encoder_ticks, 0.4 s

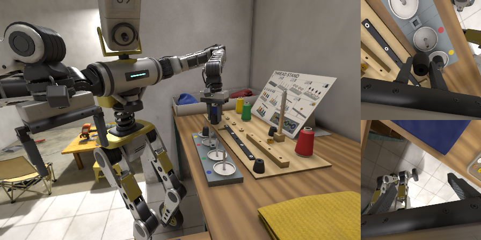R joints 146 84 -128 125 -75 102 -139, 310 -348 1037, 0 0 -100, 0 -100 0, 110. L joints 106 52 -109 125 -86 79 -21, 353 185 938, 0 0 -100, -100 4 0, 35. Torso joints 398. Base. Camera 681 -445 1208, -60 72 -35, 79 61 -9
3709,3007,595,3476,1190,3206,466,110,3250,2643,810,3474,1068,2952,1807,35,398,0,0,2048

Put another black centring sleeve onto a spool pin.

3710,3007,596,3475,1191,3208,466,110,3257,2626,812,3485,1079,2952,1829,25,397,0,0,2048
